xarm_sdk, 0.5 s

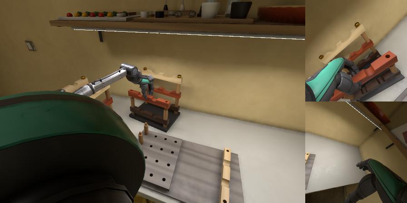R 464 -92 423, 0 0 -100, 100 0 0, 96, tips 15 -12 123, 21 106 124, 4 106 125, -13 107 122, -28 104 102. L 428 672 197, 6 3 -100, -92 -39 -7, 21, tips 15 -29 124, 24 -65 126, 6 -65 126, -10 -42 56, -22 -42 51. Base. Head 56 33. Camera 57 74 617, 47 69 -55, 82 -57 -1
right.set_servo_cartesian([463.9, -91.8, 423.3, -179.9, -0.1, 90.0])
right.set_gripper_position(850)
right.move_thumb(14.9, -12.0, 123.1)
right.move_index(21.1, 105.6, 124.2)
right.move_middle(3.9, 106.3, 125.3)
right.move_ring(-12.5, 106.7, 121.6)
right.move_little(-28.1, 104.4, 102.2)
left.set_servo_cartesian([427.7, 672.1, 197.2, -176.2, 0.5, -67.1])
left.set_gripper_position(185)
left.move_thumb(14.7, -29.0, 124.3)
left.move_index(23.7, -64.9, 125.5)
left.move_middle(5.8, -64.7, 125.9)
left.move_ring(-9.8, -42.0, 56.1)
left.move_little(-21.7, -41.6, 50.8)
base.move(0.0, 0.0, 0.0)
head.move(55.5, 32.6)

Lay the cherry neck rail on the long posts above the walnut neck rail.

right.set_servo_cartesian([463.9, -92.3, 423.3, -179.9, -0.1, 90.0])
left.set_servo_cartesian([427.8, 672.2, 182.0, -176.3, 0.6, -67.1])
left.set_gripper_position(55)
left.move_thumb(15.9, -46.8, 118.6)
left.move_index(22.7, -56.5, 123.3)
left.move_middle(5.4, -55.3, 122.5)
left.move_ring(-10.4, -41.5, 56.7)
left.move_little(-21.0, -40.8, 51.4)
base.move(0.1, -0.1, 0.0)
